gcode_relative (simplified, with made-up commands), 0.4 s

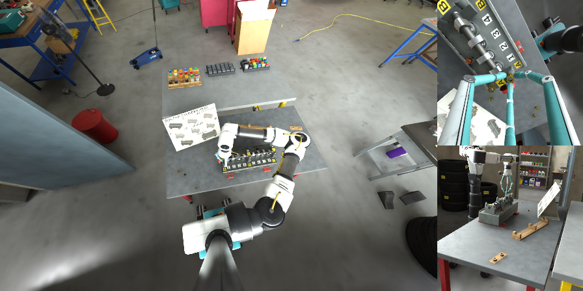R 394 -140 183, 0 0 -100, -42 91 0, 20, tips 0 -17 199, 15 8 200, -14 8 199. Base. Camera 44 -23 1137, 45 -10 -89, -23 -97 0

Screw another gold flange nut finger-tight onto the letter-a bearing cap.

G91 G1 X-0.8 Y0.7 Z-0.2 A0.2 B0.1 C50.4 S22.9
